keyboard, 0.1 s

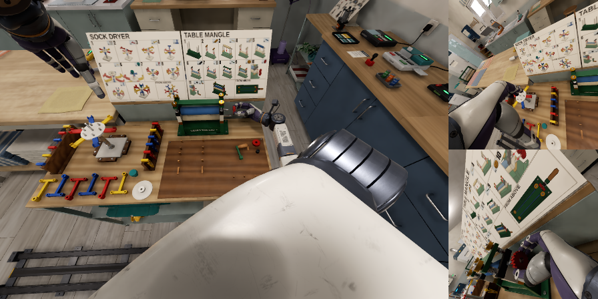R 61 557 606, -100 2 -5, -5 17 98, 34, tips 15 22 125, 24 71 125, 6 71 126, -10 43 56, -22 42 51. L -317 213 334, 0 100 0, 63 0 -78, 96, tips 15 12 123, 21 -106 124, 4 -106 125, -13 -107 122, -28 -104 102. Base. Head -39 57. Camera 691, 0 84 54, 100 0 0

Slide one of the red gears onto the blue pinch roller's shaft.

R> a2 x15
